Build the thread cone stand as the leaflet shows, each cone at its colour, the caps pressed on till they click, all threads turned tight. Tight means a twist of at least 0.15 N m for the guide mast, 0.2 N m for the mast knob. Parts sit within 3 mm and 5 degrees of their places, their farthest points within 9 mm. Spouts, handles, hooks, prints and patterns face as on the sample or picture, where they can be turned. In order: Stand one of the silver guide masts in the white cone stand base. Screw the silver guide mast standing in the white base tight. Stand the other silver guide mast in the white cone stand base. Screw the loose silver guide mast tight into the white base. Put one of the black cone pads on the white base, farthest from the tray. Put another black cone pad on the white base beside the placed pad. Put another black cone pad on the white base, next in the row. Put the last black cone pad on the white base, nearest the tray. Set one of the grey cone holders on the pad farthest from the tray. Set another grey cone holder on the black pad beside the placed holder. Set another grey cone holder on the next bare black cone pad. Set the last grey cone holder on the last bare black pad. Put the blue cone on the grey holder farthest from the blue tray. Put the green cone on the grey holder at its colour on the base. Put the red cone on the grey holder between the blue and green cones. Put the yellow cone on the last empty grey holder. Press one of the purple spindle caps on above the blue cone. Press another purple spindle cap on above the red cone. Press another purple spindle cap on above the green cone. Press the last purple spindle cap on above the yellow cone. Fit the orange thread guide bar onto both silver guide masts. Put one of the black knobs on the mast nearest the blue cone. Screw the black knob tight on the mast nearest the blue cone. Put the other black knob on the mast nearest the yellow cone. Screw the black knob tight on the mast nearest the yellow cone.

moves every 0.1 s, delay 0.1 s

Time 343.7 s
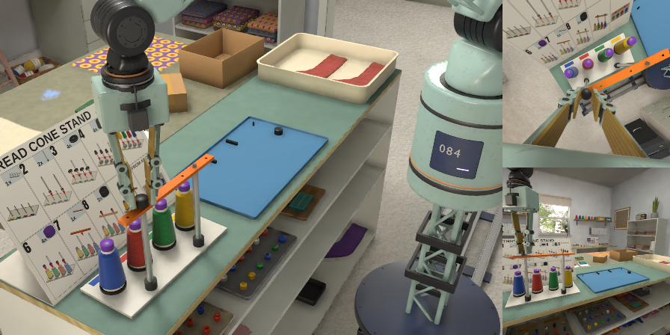C533 R447671486500600499595501531027e537533542

R500502500501543500500
R500502501500543500500
R500502501500542500500
R500502501500542500500
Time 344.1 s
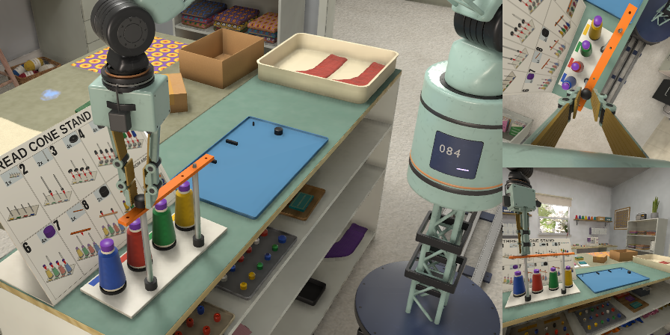C533 R447671486499600500596501470027e537533542

R500502501500543499500
R500502501500543500500
R500502501500543500500
R500502501500543500500
